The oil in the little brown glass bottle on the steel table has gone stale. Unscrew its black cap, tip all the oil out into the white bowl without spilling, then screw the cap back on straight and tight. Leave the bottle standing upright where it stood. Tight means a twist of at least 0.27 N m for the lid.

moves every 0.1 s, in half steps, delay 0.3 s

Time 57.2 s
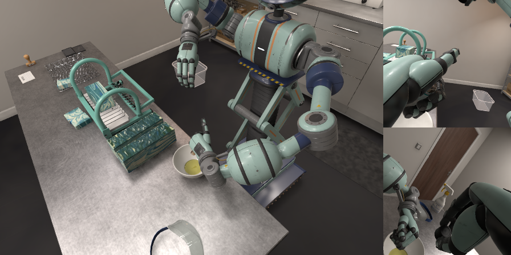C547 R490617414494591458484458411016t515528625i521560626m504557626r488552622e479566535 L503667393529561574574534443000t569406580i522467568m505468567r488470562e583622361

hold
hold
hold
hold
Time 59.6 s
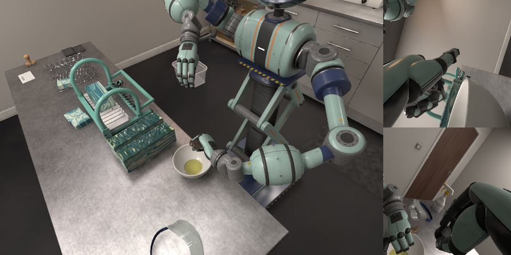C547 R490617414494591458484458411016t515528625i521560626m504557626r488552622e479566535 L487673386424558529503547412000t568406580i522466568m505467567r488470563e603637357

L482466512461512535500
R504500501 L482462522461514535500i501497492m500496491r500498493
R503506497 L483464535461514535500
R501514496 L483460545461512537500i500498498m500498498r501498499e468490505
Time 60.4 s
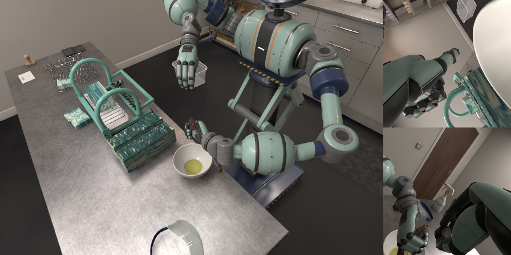C547 R490619413494591458484458411016t515528625i521560626m504557626r488552622e478567534 L477656393405521524472484405000t568406580i521466569m505467568r488469563e598635358

R502522491 L497482531487506513500
R503514495 L500488518491502506500i501497491m500496490r500498492
R504506499 L502494510
hold
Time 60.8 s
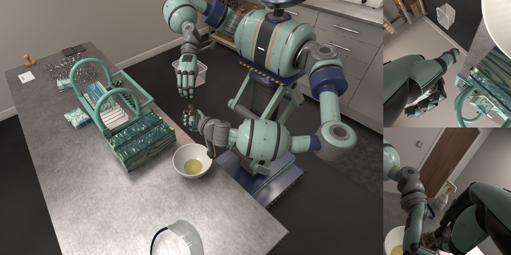C547 R489627409494591458484458411016t515528625i521560626m504557626r488552622e474573529 L474650403405509528470461413000t568406580i521466569m505467568r488469564e594631358

hold
hold
R502502502 L502498502500500502500
R502504502
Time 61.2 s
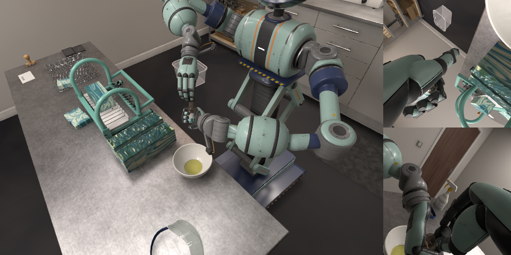C547 R490628409494591458484458411016t515528625i521560626m504557626r488552622e473574528 L474649404404509528471459414000t568406580i522467568m505468566r488470561e594631358

R502504502 L502498502500500500500
R502504502
R504504501 L503498503
R504504499
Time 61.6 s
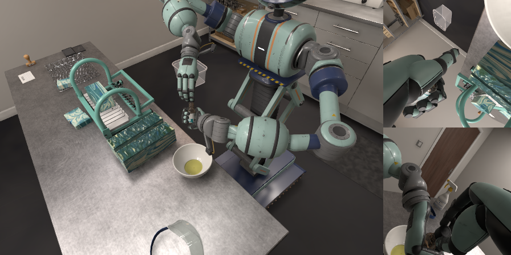C547 R489628409494591458484458411016t515528625i521560626m504557626r488552622e473574528 L474649404404508528471459413000t568406580i522467568m505468566r488470561e594631358

R503506497
R502508498
R502506500
hold
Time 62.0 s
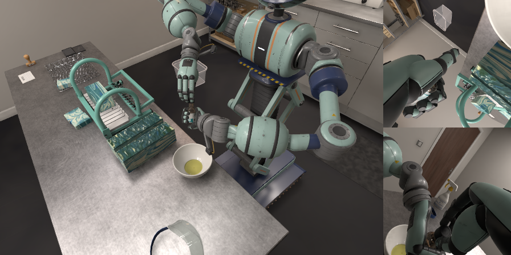C547 R489629408494591458484458411016t515528625i521560626m504557626r488552622e472575527 L474649404404509528471459413000t568406580i522467568m505468566r488470561e594631358

hold
R504502501
R504506499
R503508497
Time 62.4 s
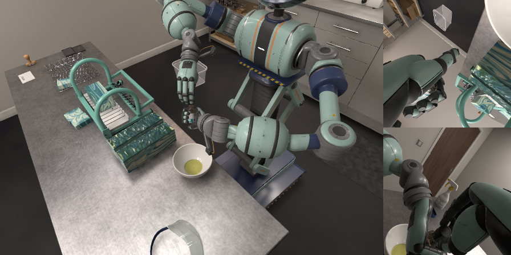C547 R489631408494591458484458411016t515528625i521560626m504557626r488552622e472576527 L474649404404509528471459413000t568406580i522467568m505468566r488470561e594631358

R502506498
R502506500499508496500t501517495i500488496 Li500498498m501498498r500498499
R502504500498520490500t502519494i500487495 Li500498497m501498497
R502506502498540482500t502521493i499486495m500495498e496514466
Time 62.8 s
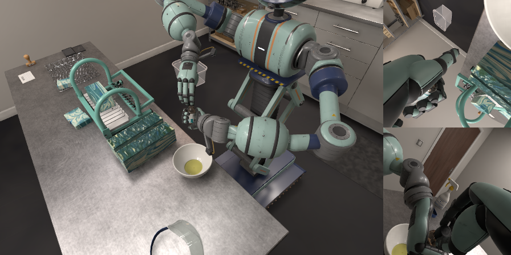C547 R489632407494591458484458411016t515528625i521560626m504557625r488552622e471577526 L474649404404508528471459413000t568406580i522467568m505468566r488470561e594631358

R502506500498558474500 Lm500498496
R502506500496572466500m500494498 Li501496491m500496490r500498492
R502506502496582462500i499488496e516500425
R502506502496586462500
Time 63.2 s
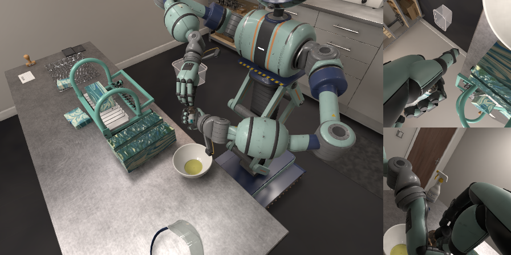C547 R489632407494591458461459417015t514528624i522559626m504557626r488552622e471578524 L474649404405508529471459413000t568406580i521466569m505468568r488470563e594632358

R502506502496586462500
R503508503495586460500e528504422 Lr500497494
R503508503497586460500
R503506503497588460500
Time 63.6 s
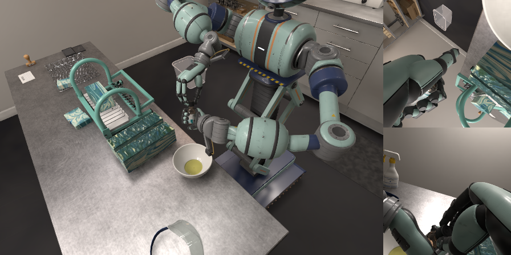C547 R488632407494590458412475459015t514528624i521559626m504558626r488552622e475576511 L474650404404508529471459413000t568406580i522466568m505468566r488470561e594632358

R505506503495586460500t505520494i499487495
R505506503495586460500
R505508503497584460500
R505506503497584460500
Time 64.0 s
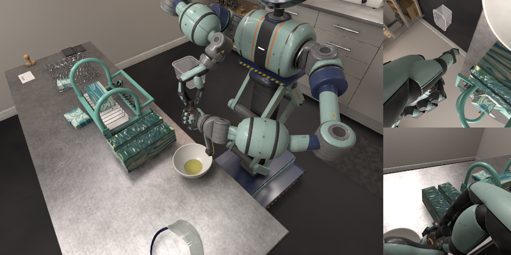C547 R488632407494590458403505522015t514528624i521559626m504558626r488552622e481575497 L474650404405508529471459414000t568406580i522466568m505468566r488470561e594632358

R505506503497584460500e511530459
R505506503495584460500e515516468 L503494503
R506506501495586460500
R506504501495586460500
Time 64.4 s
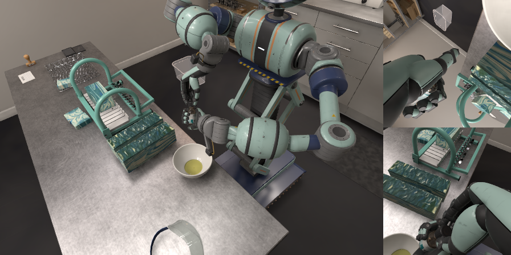C547 R488633408495591458441531575015t515528624i522559626m504557626r488552622e485579487 L474649404405508529471459414000t568406580i522466568m505468566r488470561e594632358

R504504501495584460500
R502506502495586460500
R502506502495584460500
R504504501495584460500
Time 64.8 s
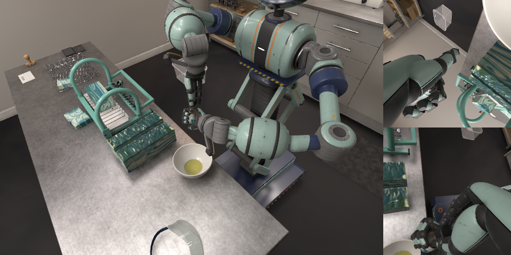C547 R489633408494591458517542589015t515528624i522559626m504557626r488552622e484583484 L474649404405507529471459414000t568406580i522466568m505468566r488470561e594632358

R502504500495584460500
R502504500496578464500
R500504500495566470500
R502504500497548478500
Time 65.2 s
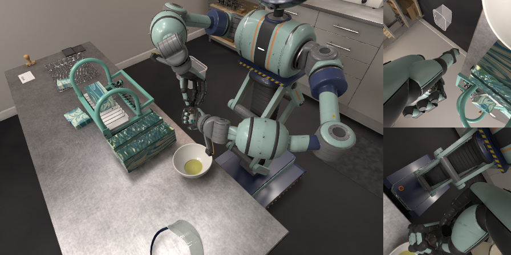C547 R489633407494591458571533562015t515528624i522559626m504557626r488552622e479587489 L474649404405507529471459414000t568406580i522466568m505468566r488470561e594632358

R502504502499528486500
R502504502498514492500
hold
hold
